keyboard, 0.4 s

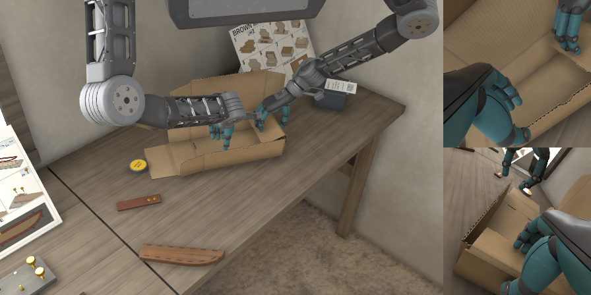R 174 895 1166, -12 99 -4, -96 -12 -26, 55, tips 15 12 124, 21 82 125, 4 82 125, -12 82 121. L 15 853 1040, -1 100 0, 23 1 -97, 36, tips 15 -21 124, 21 -73 125, 4 -73 126, -12 -73 122. Base. Camera 966, 1 65 76, 100 -1 0

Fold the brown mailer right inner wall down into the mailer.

R> x1 middle -1 0 0 L> d1 w1
